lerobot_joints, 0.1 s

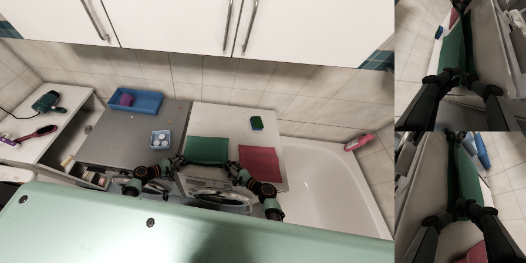R joints -21 5 89 80 -45 -69, 401 -105 883, 58 69 -44, 60 0 80, 0, tips 0 -1 144, 12 0 144, -12 10 148. L joints -22 8 88 85 -45 -71, 397 129 884, 59 -68 -43, -59 -1 -80, 0, tips 0 9 145, 12 -5 148, -12 -6 147. Torso joints 893. Base. Head 9 57. Camera 119 11 1641, 53 8 -84, 15 -99 0
{"right_j1.pos": -20.8, "right_j2.pos": 4.6, "right_j3.pos": 88.6, "right_j4.pos": 79.5, "right_j5.pos": -45.5, "right_j6.pos": -69.4, "right_grip.pos": 0, "right_thumb_x.pos": 0.0, "right_thumb_y.pos": -0.7, "right_thumb_z.pos": 143.7, "right_index_x.pos": 11.5, "right_index_y.pos": 0.2, "right_index_z.pos": 144.4, "right_middle_x.pos": -11.5, "right_middle_y.pos": 9.9, "right_middle_z.pos": 147.6, "left_j1.pos": -21.7, "left_j2.pos": 8.1, "left_j3.pos": 88.5, "left_j4.pos": 84.7, "left_j5.pos": -44.7, "left_j6.pos": -70.9, "left_grip.pos": 0, "left_thumb_x.pos": 0.0, "left_thumb_y.pos": 8.6, "left_thumb_z.pos": 145.4, "left_index_x.pos": 11.5, "left_index_y.pos": -4.8, "left_index_z.pos": 147.8, "left_middle_x.pos": -11.5, "left_middle_y.pos": -5.8, "left_middle_z.pos": 147.1, "t1.pos": 892.6, "forward.pos": 0.0, "left.pos": 0.0, "turn_left.pos": 0.0, "pan.pos": 8.6, "tilt.pos": 57.3}

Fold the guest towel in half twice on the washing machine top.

{"right_j1.pos": -21.1, "right_j2.pos": 4.4, "right_j3.pos": 87.3, "right_j4.pos": 81.9, "right_j5.pos": -44.9, "right_j6.pos": -72.8, "right_grip.pos": 0, "right_thumb_x.pos": 0.0, "right_thumb_y.pos": 23.4, "right_thumb_z.pos": 127.2, "right_index_x.pos": 11.5, "right_index_y.pos": -16.4, "right_index_z.pos": 134.6, "right_middle_x.pos": -11.5, "right_middle_y.pos": -15.1, "right_middle_z.pos": 134.3, "left_j1.pos": -22.0, "left_j2.pos": 7.9, "left_j3.pos": 87.1, "left_j4.pos": 87.1, "left_j5.pos": -44.0, "left_j6.pos": -74.7, "left_grip.pos": 0, "left_thumb_x.pos": 0.0, "left_thumb_y.pos": -20.4, "left_thumb_z.pos": 127.7, "left_index_x.pos": 11.5, "left_index_y.pos": 19.7, "left_index_z.pos": 133.2, "left_middle_x.pos": -11.5, "left_middle_y.pos": 17.6, "left_middle_z.pos": 133.9, "t1.pos": 892.6, "forward.pos": 0.1, "left.pos": 0.1, "turn_left.pos": 0.0, "pan.pos": 8.4, "tilt.pos": 57.3}
